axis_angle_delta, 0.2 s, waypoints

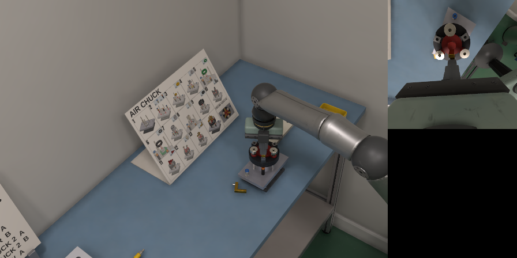R 599 172 166, 0 1 -100, -63 -77 -1, 0. Base. Camera -197 790 1256, 64 -31 -70, -51 -85 -9

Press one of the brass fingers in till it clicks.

position: 0.0 0.0 -0.1; rotation: 0.20 0.98 -0.04 0.1; gripper: 0.0
base: 0.0 0.0 0.0
